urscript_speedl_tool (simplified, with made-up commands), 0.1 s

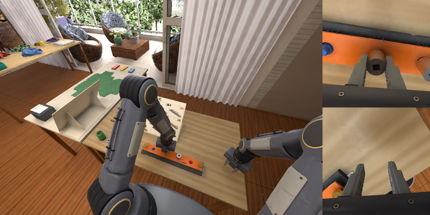R 373 696 239, 0 100 0, 57 0 -82, 37. L 28 741 348, 0 100 1, 96 0 -29, 27. Base. Camera 1596, 0 71 71, 100 0 0

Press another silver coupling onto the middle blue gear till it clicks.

right: speedl(in_tool([0.000, 0.000, 0.000, 0.00, 0.00, 0.00]), a=5)
right: rq_move(170)
left: speedl(in_tool([0.001, 0.001, 0.021, 0.00, 0.00, 0.00]), a=5)
left: rq_move(255)
set_base([0.000, 0.000, 0.00])
